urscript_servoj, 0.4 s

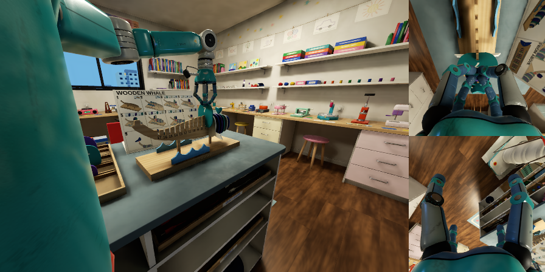R joints 123 68 -89 110 -54 90 156, 371 -196 1179, 0 0 -100, 0 100 0, 126, tips 0 -73 123, 72 0 123, 0 72 123, -72 0 123. L joints 70 79 -55 72 -88 99 146, 498 525 1051, 1 0 -100, -73 69 -1, 7, tips 0 11 120, 10 0 120, 0 -10 120, -9 0 120. Torso joints 450. Base. Head 52 17. Camera 134 73 1088, 59 75 -30, 78 -62 0
servoj([2.1434, 1.1785, -1.5497, 1.9285, -0.9428, 1.5785, 2.7213]) # right
rq_move(0) # right
set_thumb([0.000, -0.073, 0.123]) # right
set_index([0.072, 0.000, 0.123]) # right
set_middle([0.000, 0.072, 0.123]) # right
set_ring([-0.072, 0.000, 0.123]) # right
servoj([1.2288, 1.3768, -0.9665, 1.2573, -1.5279, 1.7248, 2.5473]) # left
rq_move(240) # left
set_thumb([0.000, 0.011, 0.120]) # left
set_index([0.010, 0.000, 0.120]) # left
set_middle([0.000, -0.010, 0.120]) # left
set_ring([-0.009, 0.000, 0.120]) # left
set_torso([0.450])
set_base([0.000, 0.000, 0.0000])
set_head([0.9014, 0.3018])

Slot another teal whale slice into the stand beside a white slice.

servoj([1.1690, 1.3756, -0.9734, 1.2825, -1.5323, 1.6609, 2.5552]) # left
rq_move(255) # left
set_thumb([0.001, 0.003, 0.116]) # left
set_index([-0.009, -0.003, 0.106]) # left
set_middle([0.003, 0.009, 0.106]) # left
set_ring([0.006, -0.003, 0.110]) # left
